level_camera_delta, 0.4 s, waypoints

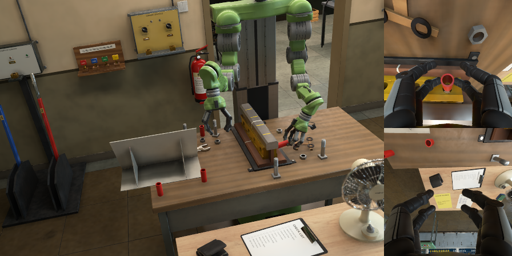R 26 776 1364, 5 95 -30, 99 0 16, 54, tips 18 -35 147, 18 35 147, -18 35 147, -18 -35 147. L 394 1029 1590, -48 88 -8, 17 0 -99, 43, tips 19 30 146, 18 -30 147, -18 -19 145, -18 18 144. Base. Camera 1099, -6 48 87, 99 12 0

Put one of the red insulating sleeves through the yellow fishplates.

R500500500500500500499t500500500i500500500m500500500r500500500 L492502498500503502501t500500500i500500500m500518492r500483493 B500500500
